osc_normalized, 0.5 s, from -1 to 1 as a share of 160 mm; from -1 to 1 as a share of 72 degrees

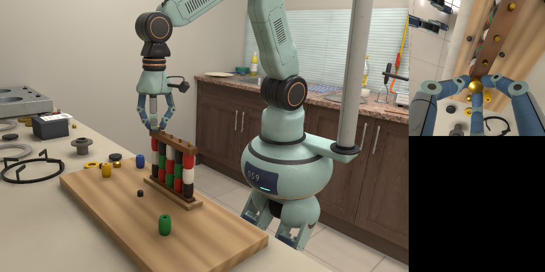R 449 -73 202, 0 0 -100, 99 -16 -1, 17, tips 0 -19 146, 15 7 146, -13 8 146. Base. Camera 908 625 450, -64 -70 -31, -74 67 4

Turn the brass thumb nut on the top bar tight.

[-0.003, -0.001, -0.003, -0.001, 0.000, 0.003, 0.63, -0.006, -0.181, 0.079, 0.212, 0.094, 0.127, -0.155, 0.162, 0.115, 0.000, 0.000, 0.000]
